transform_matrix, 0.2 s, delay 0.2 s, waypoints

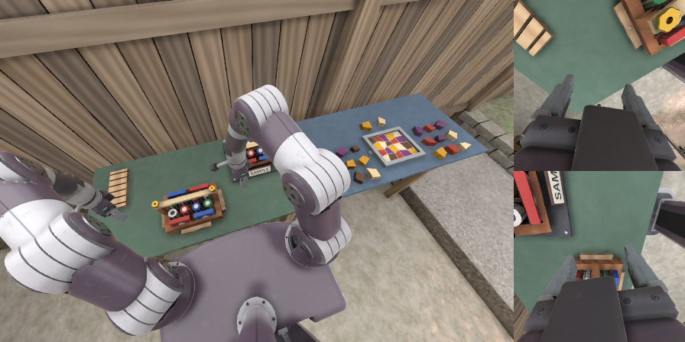R 410 -71 196, 0 0 -100, -98 -19 0, 80. L 410 433 194, -1 0 -100, -75 -66 1, 80. Base. Camera 8 -19 909, 50 -16 -85, -31 -95 0
right matrix: 0.187 -0.982 0.004 0.410 -0.982 -0.187 -0.002 -0.071 0.002 -0.003 -1.000 0.196; gripper: 0.080
left matrix: 0.661 -0.751 -0.007 0.410 -0.751 -0.661 -0.005 0.433 -0.001 0.009 -1.000 0.194; gripper: 0.080
base: 0.000 0.000 0.000

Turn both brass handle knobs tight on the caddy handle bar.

done
